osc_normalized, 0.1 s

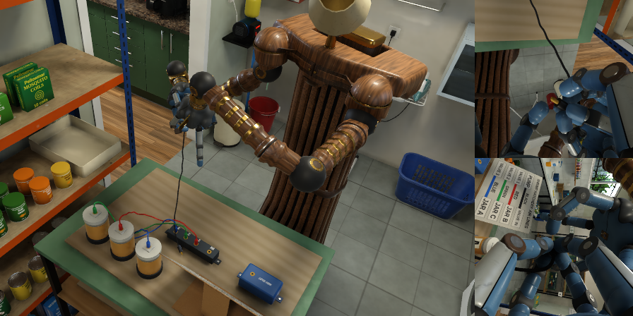R 556 -191 501, 44 88 -20, 70 -19 69, 7, tips 0 -14 178, 12 0 179, 0 12 179, -14 -1 179. L 570 -164 484, -19 -37 -91, 89 -46 0, 28, tips 0 24 163, 146 0 158, 0 -24 163, -138 0 164. Base. Camera 1339 731 1364, -58 -50 -65, -71 69 11

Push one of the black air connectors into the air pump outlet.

[0.000, 0.000, 0.000, 0.000, 0.000, 0.000, 1.00, 0.000, 0.000, 0.000, 0.000, 0.000, 0.000, 0.000, 0.000, 0.000, 0.000, 0.000, 0.000, 0.067, 0.043, 0.095, 0.000, 0.000, 0.000, 0.71, 0.000, 0.000, 0.000, 0.000, 0.000, 0.000, 0.000, 0.000, 0.000, -0.011, 0.001, -0.008, 0.000, 0.000, 0.000]
